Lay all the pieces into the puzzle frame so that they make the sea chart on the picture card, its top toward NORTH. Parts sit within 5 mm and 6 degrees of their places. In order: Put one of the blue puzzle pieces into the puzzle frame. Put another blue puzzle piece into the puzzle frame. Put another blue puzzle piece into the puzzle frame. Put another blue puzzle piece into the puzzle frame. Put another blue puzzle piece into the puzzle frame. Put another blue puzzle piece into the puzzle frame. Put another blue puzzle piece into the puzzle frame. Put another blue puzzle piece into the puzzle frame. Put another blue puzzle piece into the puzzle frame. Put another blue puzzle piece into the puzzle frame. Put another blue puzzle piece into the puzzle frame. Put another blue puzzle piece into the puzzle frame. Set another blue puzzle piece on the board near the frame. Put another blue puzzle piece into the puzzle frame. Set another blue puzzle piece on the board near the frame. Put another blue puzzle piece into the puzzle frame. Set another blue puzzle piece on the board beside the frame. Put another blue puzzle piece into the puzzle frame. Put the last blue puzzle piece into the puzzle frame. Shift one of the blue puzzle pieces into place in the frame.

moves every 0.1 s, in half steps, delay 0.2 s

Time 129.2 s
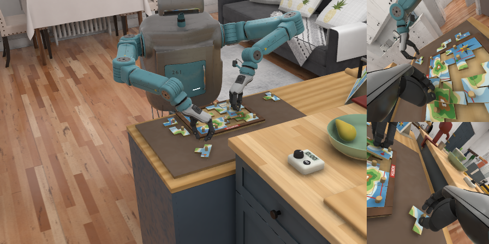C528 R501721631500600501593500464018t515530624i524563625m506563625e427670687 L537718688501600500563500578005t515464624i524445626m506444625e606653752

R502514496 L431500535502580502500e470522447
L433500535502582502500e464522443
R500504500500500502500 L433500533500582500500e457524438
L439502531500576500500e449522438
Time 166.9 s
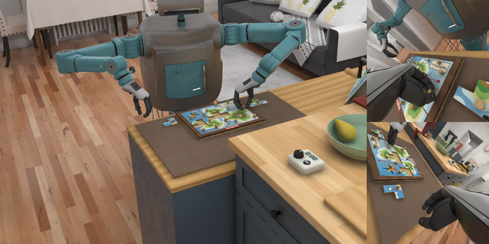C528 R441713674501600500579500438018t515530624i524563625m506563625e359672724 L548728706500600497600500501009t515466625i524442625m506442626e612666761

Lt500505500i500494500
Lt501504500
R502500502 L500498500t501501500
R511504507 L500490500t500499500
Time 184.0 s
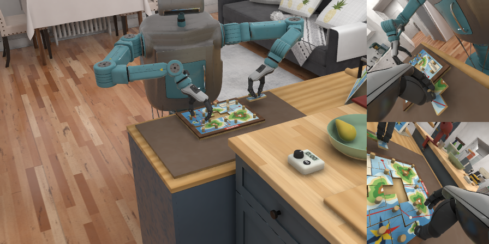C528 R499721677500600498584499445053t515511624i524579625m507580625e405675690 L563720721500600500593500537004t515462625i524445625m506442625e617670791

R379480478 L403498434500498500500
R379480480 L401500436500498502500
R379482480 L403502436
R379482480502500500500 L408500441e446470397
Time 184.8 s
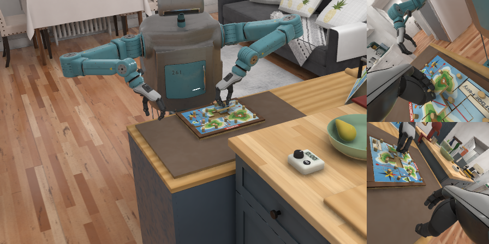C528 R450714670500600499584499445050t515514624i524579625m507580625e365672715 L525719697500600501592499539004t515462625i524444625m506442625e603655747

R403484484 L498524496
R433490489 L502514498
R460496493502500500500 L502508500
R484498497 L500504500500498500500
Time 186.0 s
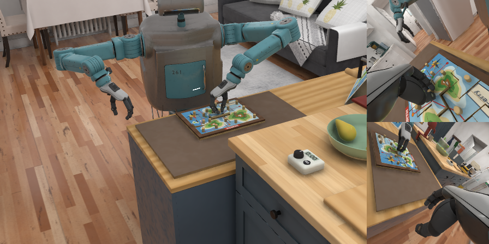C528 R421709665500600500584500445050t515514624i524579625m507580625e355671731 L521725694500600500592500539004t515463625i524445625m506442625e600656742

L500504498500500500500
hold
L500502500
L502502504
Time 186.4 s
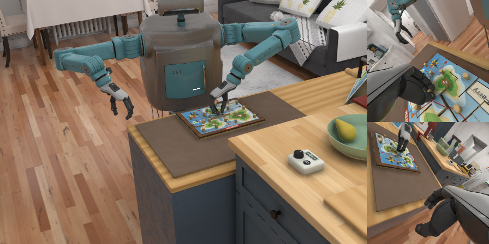C528 R421709665500600500584500445050t515514624i524579625m507580625e355671731 L521726694500600499593500536004t514463625i524445625m506442625e600657741

hold
L500504500
L498506498
L498508498500502500500
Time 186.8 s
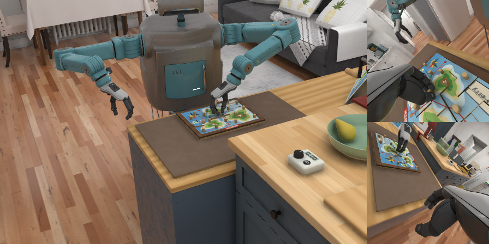C528 R421709665500600500584500445050t515514624i524579625m507580625e355671731 L521726695500600499593500537004t515463625i524445625m506442625e600658742

L500506500
L500506500t500496499i500501500m500502499
Lt500499500i500501500m500501500
Lt500501500i500499500m500499500
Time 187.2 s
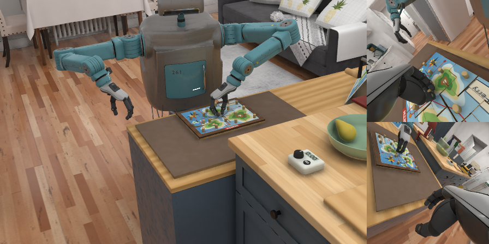C528 R421709665500600500584500445050t515514624i524579625m507580625e355671731 L521728694500600499593500536004t515463625i524445625m506442625e600658741

Lt500501500i500498500
Lt500502500i500497500m500498500
Lt500503500i500497500m500497500
Lt500507500i500494500m500494500
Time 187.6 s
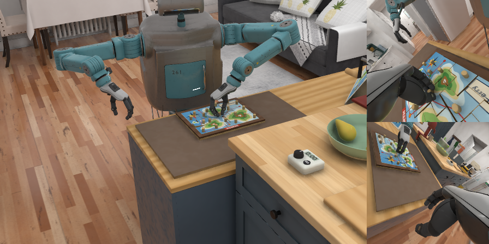C528 R421709665500600500584500445050t515514624i524579625m507580625e355671731 L521728694500600499593500536007t515464625i524444625m506441626e600659741

Lt500507499m500496499
Lt501506499m500499499
Lt501502499i500498500
L500498502t500499500
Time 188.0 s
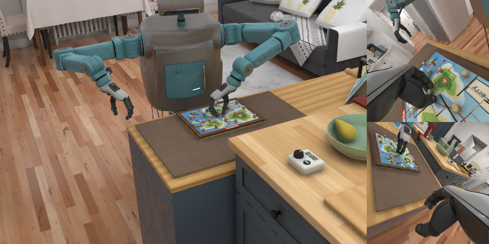C528 R421709665500600500584500445050t515514624i524579625m507580625e355671731 L521728694500600499593500536018t514470624i524438625m506436625e600659741

L500490502
L500480500m500500501
L500472498
L500468498
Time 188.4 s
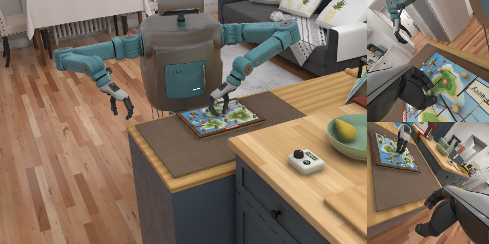C528 R421709665500600500584500445050t515514624i524579625m507580625e355671731 L521727695500600499593500536018t515470624i524437625m506437625e600658741

L492470493500492500500
L483478485500480500500e483466491
L470490472502464500500
L457496460502450500500
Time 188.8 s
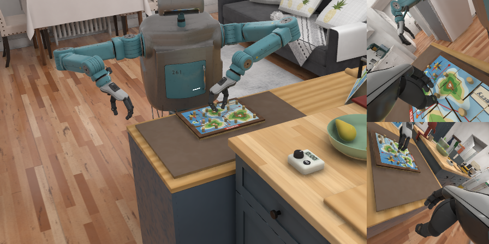C528 R421709665500600500584500445050t515514624i524579625m507580625e355671731 L520721693500600499592500539018t515470624i524437625m506437626e600656742

L451500454500444500500
L451500454498442500500
L455500458500446500500
L459498463500452502500
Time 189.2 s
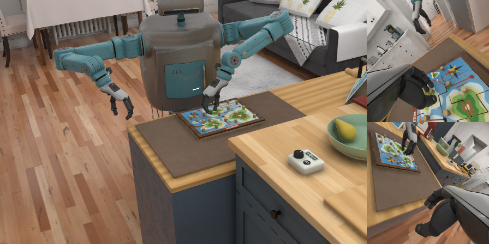C528 R421709665500600500584500445050t515514624i524579625m507580625e355671731 L511720685501600500573500569018t515470624i524437625m506437626e590647735

L472502474498466502500
L483506485498480500500
L494508494500490500500
L498506498
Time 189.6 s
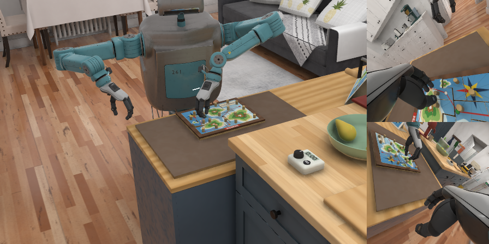C528 R421709665500600500584500445050t515514624i524579625m507580625e355671731 L504720679500600500551500586018t515470624i524437625m506437626e579645727

L500504500
hold
hold
hold
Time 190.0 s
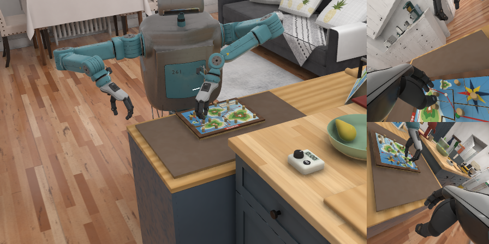C528 R421709665500600500584500445050t515514624i524579625m507580625e355671731 L503721678500600500547500588018t515470624i524437625m506437626e578646726

hold
L504500502495500508500
L506500502493500515500
L506502502493500517500
L504506500493500515500e525522510
L502508500
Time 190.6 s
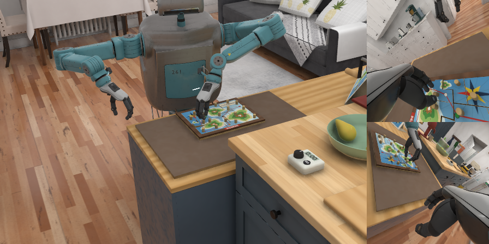C528 R421709665500600500584500445050t515514624i524579625m507580625e355671731 L504721678495600498547505588018t515470624i524437625m506437626e581648727

L500508500
L498514500
L496520500
L498524500
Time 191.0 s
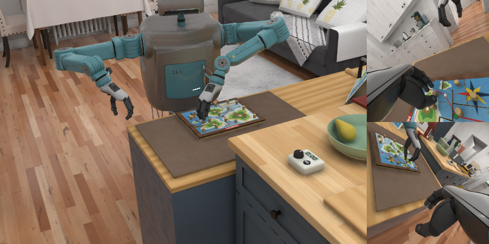C528 R421709665500600500584500445050t515514624i524579625m507580625e355671731 L504723678488599494546511588018t515470624i524437625m506437626e585652729

L498522498
hold
hold
hold
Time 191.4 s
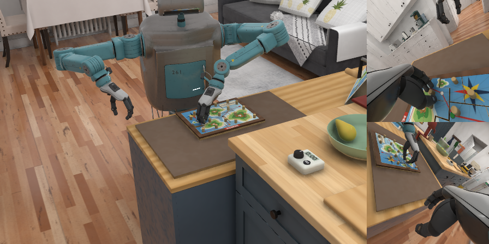C528 R421709665500600500584500445050t515514624i524579625m507580625e355671731 L503727678488599495546511588018t515470624i524437625m506437626e584655727

Lt500496500i500504500m500506499
hold
Lt500496500i500504500m500505500
Lt500496500i500504500m500504500
Li500504500m500504500
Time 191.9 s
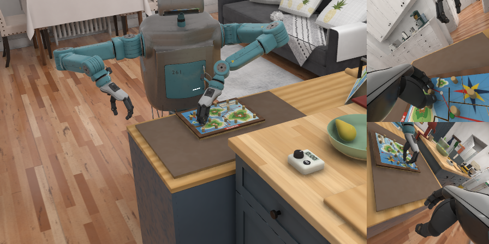C528 R421709665500600500584500445050t515514624i524579625m507580625e355671731 L503727678488599494546511588012t515467624i524440625m506441625e584656727

Lt500496500i500504500m500505500
Lt500501500i500505500m500499500
L500502500i500505500
Lt500496499i499501500m500503499
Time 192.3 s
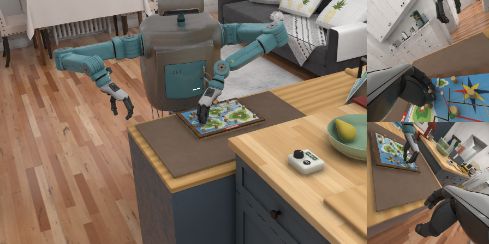C528 R421709665500600500584500445050t515514624i524579625m507580625e355671731 L503727678488599494546511588006t515465624i524444625m506445626e584655727

Lt501494499m500504499
L500496500i499500499
L500490500t500496499
L500486500
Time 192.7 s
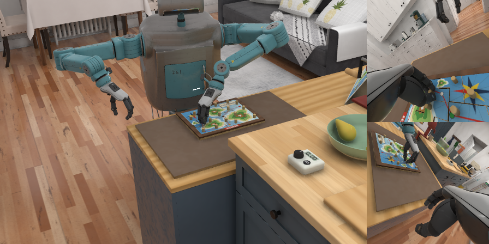C528 R421709665500600500584500445050t515514624i524579625m507580625e355671731 L503728678488599494546511588005t515465624i524445626m506445626e584656727

L500488500
L498490500505498492500
L494492498510496481500
L492496499510494477500
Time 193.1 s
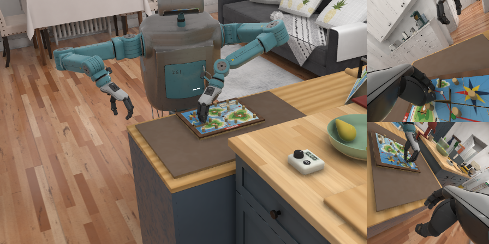C528 R421709665500600500584500445050t515514624i524579625m507580625e355671731 L503725678488599494546511588005t515464625i524445625m506445626e584654727

L496500500e469476490
hold
hold
hold
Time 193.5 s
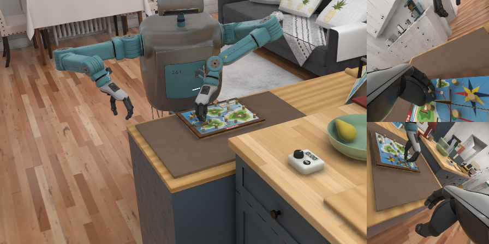C528 R421709665500600500584500445050t515514624i524579625m507580625e355671731 L503725678500600500544500590005t515464625i524445625m506445626e577648725

hold
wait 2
L502500500496508506500
L502502500493516509500
L504502500493516508500
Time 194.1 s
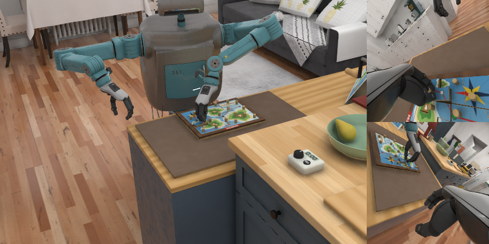C528 R421709665500600500584500445050t515514624i524579625m507580625e355671731 L503725678500600500544500590005t515464625i524445625m506445626e577648725

L502502500496510506500
L500504500
L498506500
L498506498
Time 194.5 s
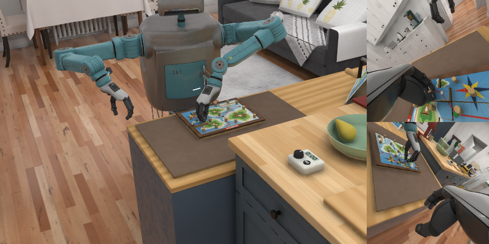C528 R421709665500600500584500445050t515514624i524579625m507580625e355671731 L503725678495600496552506585005t515464625i524445625m506445626e581650727

hold
L502502502t498496499
hold
L502502502
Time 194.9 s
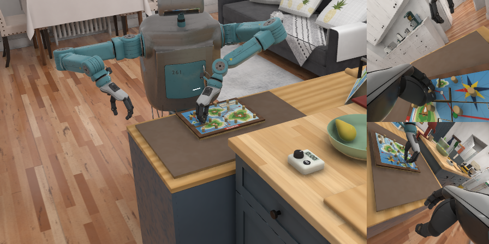C528 R421709665500600500584500445050t515514624i524579625m507580625e355671731 L503726678494600495552507585005t515464625i524445625m506445626e581651726

L500504500
L498506498
L498506498
L498506500
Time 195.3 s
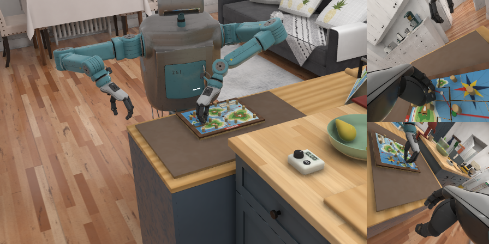C528 R421709665500600500584500445050t515514624i524579625m507580625e355671731 L503726678494600496552507585005t514464625i524445625m506445626e582652726

L500506502t500497499i500501500
Lt500499500i500501500m500501500
L500502500t500501500i500499500m500499500
Lt500502500i500498500m500498500
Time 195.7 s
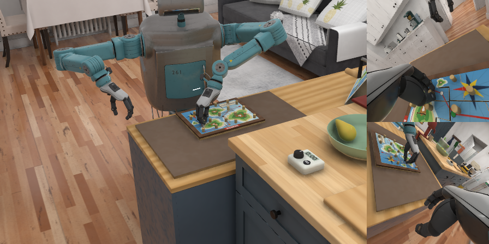C528 R421709665500600500584500445050t515514624i524579625m507580625e355671731 L503728678494600495552507585005t514464625i524445625m506445626e581653726

Lt500502500i500497500m500498500
Lt500503500i500497500m500497500
Lt500506500i500494500m500493500
Lt500507500i500494500
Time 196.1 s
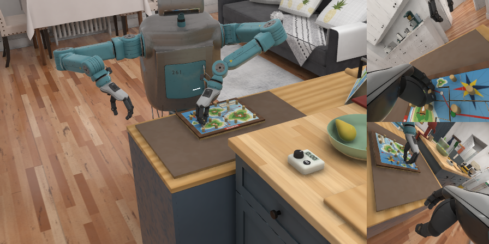C528 R421709665500600500584500445050t515514624i524579625m507580625e355671731 L503728678494600495552507585008t514466625i524444625m506443626e581653726

Lt501507500m500496500
hold
L500500500t501506500i500497500m500498499
L500490500t501511500i500492500m500493499
